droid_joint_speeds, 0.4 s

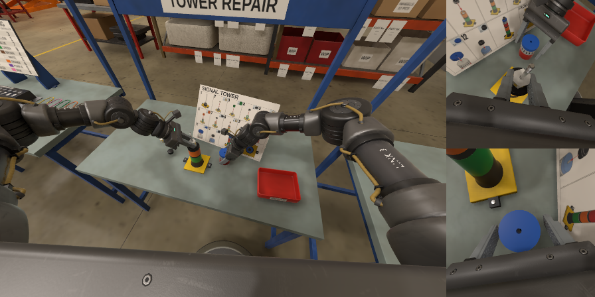R joints 83 11 -115 79 -33 2 82, 574 20 46, 11 49 -87, 98 -21 0, 80. L joints 87 47 -105 106 -33 6 75, 552 160 164, 20 -65 -73, -95 -30 0, 25. Torso joints 776. Base. Camera 126 4 665, 62 3 -78, 5 -100 0

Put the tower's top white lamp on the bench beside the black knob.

[0.14, 0.16, 0.07, 0.26, -0.11, -0.02, 0.07, 0.28, 0.16, 0.04, 0.08, 0.10, -0.15, 0.05, 0.15, 1.00, 0.000, 0.000, 0.000, 0.000]
